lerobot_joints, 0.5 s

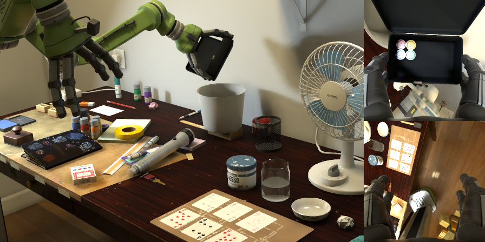R joints 52 1 97 27 87 -157 144, 428 -518 417, 29 9 -95, -43 -87 -22, 126, tips 18 -74 147, 18 74 147, -18 74 147, -18 -74 147. L joints -5 4 27 88 6 -81 -123, 687 215 294, 77 22 -61, 50 39 77, 126, tips 19 74 145, 18 -72 147, -18 -74 145, -18 75 144. Torso joints 790. Camera 657 -1583 731, -5 94 -34, 100 3 -6
{"right_j1.pos": 51.6, "right_j2.pos": 0.6, "right_j3.pos": 96.6, "right_j4.pos": 27.2, "right_j5.pos": 86.8, "right_j6.pos": -157.3, "right_j7.pos": 143.8, "right_grip.pos": 100, "right_thumb_x.pos": 18.4, "right_thumb_y.pos": -73.8, "right_thumb_z.pos": 146.7, "right_index_x.pos": 18.4, "right_index_y.pos": 73.7, "right_index_z.pos": 146.7, "right_middle_x.pos": -18.4, "right_middle_y.pos": 73.7, "right_middle_z.pos": 146.7, "right_ring_x.pos": -18.4, "right_ring_y.pos": -73.6, "right_ring_z.pos": 146.7, "left_j1.pos": -4.9, "left_j2.pos": 4.0, "left_j3.pos": 26.9, "left_j4.pos": 87.8, "left_j5.pos": 5.8, "left_j6.pos": -81.2, "left_j7.pos": -123.3, "left_grip.pos": 100, "left_thumb_x.pos": 18.8, "left_thumb_y.pos": 74.2, "left_thumb_z.pos": 145.3, "left_index_x.pos": 18.4, "left_index_y.pos": -71.7, "left_index_z.pos": 146.9, "left_middle_x.pos": -18.4, "left_middle_y.pos": -74.4, "left_middle_z.pos": 144.6, "left_ring_x.pos": -18.4, "left_ring_y.pos": 75.3, "left_ring_z.pos": 144.2, "t1.pos": 789.7}

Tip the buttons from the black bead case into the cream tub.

{"right_j1.pos": 51.6, "right_j2.pos": 0.6, "right_j3.pos": 96.5, "right_j4.pos": 27.2, "right_j5.pos": 86.8, "right_j6.pos": -157.3, "right_j7.pos": 143.8, "right_grip.pos": 100, "right_thumb_x.pos": 18.4, "right_thumb_y.pos": -73.8, "right_thumb_z.pos": 146.7, "right_index_x.pos": 18.4, "right_index_y.pos": 73.6, "right_index_z.pos": 146.7, "right_middle_x.pos": -18.4, "right_middle_y.pos": 73.6, "right_middle_z.pos": 146.7, "right_ring_x.pos": -18.4, "right_ring_y.pos": -73.6, "right_ring_z.pos": 146.7, "left_j1.pos": -4.8, "left_j2.pos": 6.2, "left_j3.pos": 20.0, "left_j4.pos": 85.0, "left_j5.pos": -17.8, "left_j6.pos": -62.2, "left_j7.pos": -106.0, "left_grip.pos": 91, "left_thumb_x.pos": 19.2, "left_thumb_y.pos": 58.5, "left_thumb_z.pos": 149.3, "left_index_x.pos": 18.4, "left_index_y.pos": -42.5, "left_index_z.pos": 152.9, "left_middle_x.pos": -18.4, "left_middle_y.pos": -55.1, "left_middle_z.pos": 150.6, "left_ring_x.pos": -18.4, "left_ring_y.pos": 51.5, "left_ring_z.pos": 151.0, "t1.pos": 789.7}
